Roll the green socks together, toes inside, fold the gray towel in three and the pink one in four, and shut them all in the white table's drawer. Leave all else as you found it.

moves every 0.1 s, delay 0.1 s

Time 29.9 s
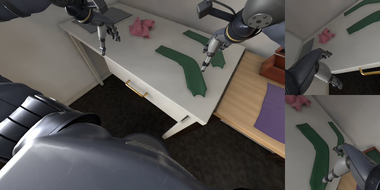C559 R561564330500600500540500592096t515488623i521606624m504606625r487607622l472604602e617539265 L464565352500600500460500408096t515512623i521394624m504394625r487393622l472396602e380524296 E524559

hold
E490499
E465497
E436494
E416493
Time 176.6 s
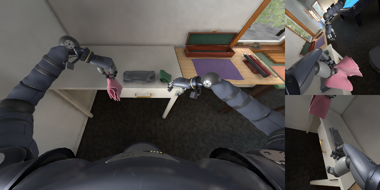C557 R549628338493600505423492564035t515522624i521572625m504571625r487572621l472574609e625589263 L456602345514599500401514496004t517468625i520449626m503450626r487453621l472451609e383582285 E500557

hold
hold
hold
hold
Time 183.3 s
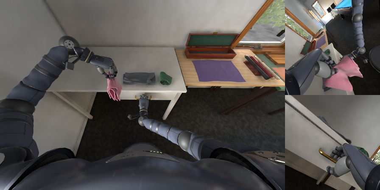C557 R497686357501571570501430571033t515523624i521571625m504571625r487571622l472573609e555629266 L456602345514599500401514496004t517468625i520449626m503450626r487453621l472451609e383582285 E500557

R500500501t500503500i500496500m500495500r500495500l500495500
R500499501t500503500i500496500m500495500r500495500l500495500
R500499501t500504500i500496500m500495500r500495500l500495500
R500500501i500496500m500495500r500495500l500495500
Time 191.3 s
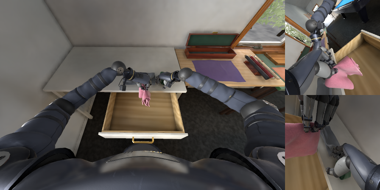C557 R534638363493600506432491573043t515518625i521576625m504576625r488576622l473578609e611588287 L507627344520597511402520500004t517468625i520448626m503450627r487453621l472451609e409600295 E500557

R522493539501482501500 L542529499
R520496542501484500500 L541531499501500499500
R517501541500487500500 L535529499
R514505538500489500500 L529526499
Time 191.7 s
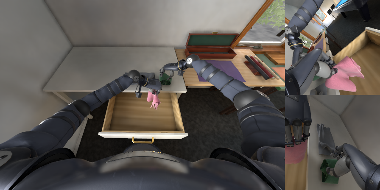C557 R543635381491600505416490554043t515518625i521576625m504576625r488576622l473578609e605584295 L525640343521597513402521501004t517468625i520448626m503450627r487453621l472451609e424606297 E500557

R511506531501491500500 L527526499
R506503517501495500500 L529532499
L524539499501500498500
R502500500 L507543499501500496500
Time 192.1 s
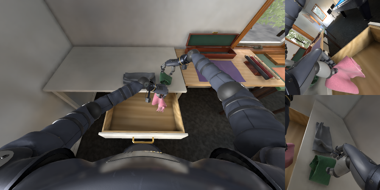C557 R547637391490599503411489544043t515518625i521576625m504576625r488576622l473578609e592583305 L538653343522597513402522501004t517468625i520448626m503450627r487453621l472451609e437609296 E500557

L486542499500500494500
L465533501500499494500
L453525501500499495500
L451522500500500495500
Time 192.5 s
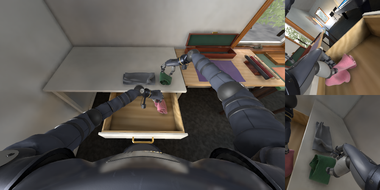C557 R547637391490599504411490545043t515518625i521576625m504576625r488576622l473578609e591583305 L527670343530595513405530500004t517468625i520448626m503449627r487453621l472451609e434617287 E500557

L453524500500500494500
L454526500500500494500
L455527500500500494500
L456527500500500493500
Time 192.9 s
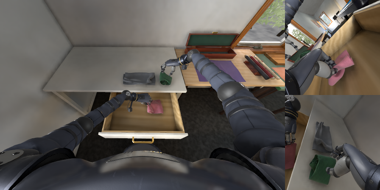C557 R547637391490599504411490545043t515518625i521576625m504576625r488576622l473578609e591583305 L507681343538592513408538500004t517468625i520448626m503449627r487453621l472451609e425621279 E500557

L459526500500500493500
L464522501500500494500
L472516501500500495500
L485509500e498499503
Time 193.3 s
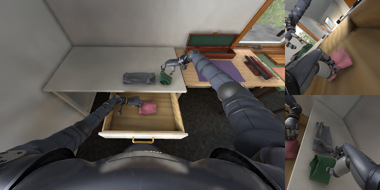C557 R547637391490599504411490545043t515518625i521576625m504576625r488576622l473578609e591583305 L492690343547587513412547500004t517468625i520448626m503449627r487453621l472451609e425622276 E500557

hold
L499501500
hold
hold
hold
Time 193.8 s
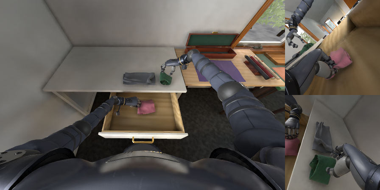C557 R547637391490599504411490545043t515518625i521576625m504576625r488576622l473578609e591583305 L491691343547587513412548500004t517468625i520448626m503449627r487453621l472451609e424622277 E500557

R500502499501498499500t500496500i500504501m500504501r500505500l500505500 L498500500
R500503498502496498500t500487500i500513501m500513501r500513500l500513499 Lt499489496i501504498m501498498r499492502l497492502
R500504498502496498500t500479500i500520500m500520500r500519500l500519497 L497500500t498507499i501484502m501484500r498478502l497480502
R500503498502496499500t500475499i500524499m500524500r500525500l499520493 Lt498520499i500472499m501473500r499469501l500468500
R500504498502496499500t500481498i500518498m500518499r500516500 L498499500t498523500i499473499m501472499r501473499
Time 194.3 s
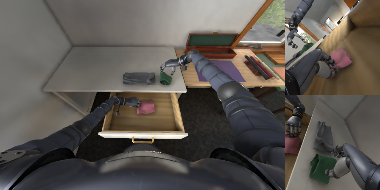C557 R547638391492600506409491540075t515502625i521592626m504592626r488592622l472594607e591583305 L490691343547587513412547500014t516470624i521440627m504440626r486439623l469438612e423621276 E500557

R500503498503496498500t500490498r500510499l500507496 L499498500t499516500i499482498m501479498r502486498l503485498
R500503498503496498500r500504499 L498498500t500506500i500493499m500492499r501494498l502494499
R501503498502496499500 L498498500i500499500m500499500l501497499
R501504498502496499500r500501500l500501500 L498498500m499502500
